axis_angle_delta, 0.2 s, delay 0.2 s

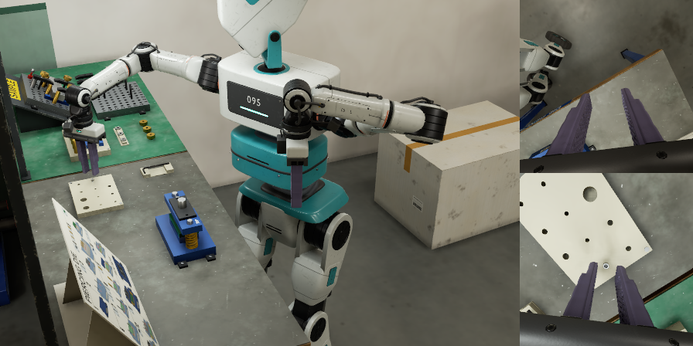R 349 -532 912, 0 0 -100, 28 -96 0, 26. L 350 299 1136, 0 0 -100, 78 62 0, 44. Base. Camera 1433 1108 1994, -66 -56 -51, -64 77 -2

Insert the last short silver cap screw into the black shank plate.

right position: 0.1 0.1 -2.5; rotation: -0.51 -0.43 -0.74 0.1
left position: 0.0 0.0 0.0; rotation: -0.67 -0.74 -0.06 0.1
base: 0.0 0.0 0.0
